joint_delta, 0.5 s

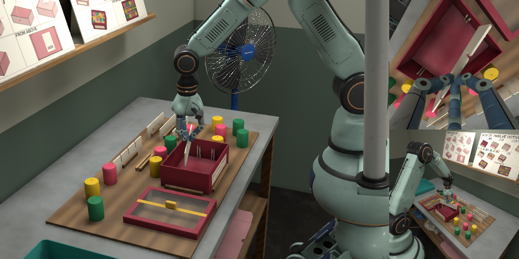R joints -16 23 107 -6 43 7, 439 123 137, 0 -3 -100, 97 23 -1, 0, tips 0 -8 146, 6 4 145, -4 5 146. Torso joints 270. Base. Camera -13 1304 776, 31 -85 -44, -94 -34 0

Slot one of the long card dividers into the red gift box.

R501523500499484635534t500526481i470481472m529481471
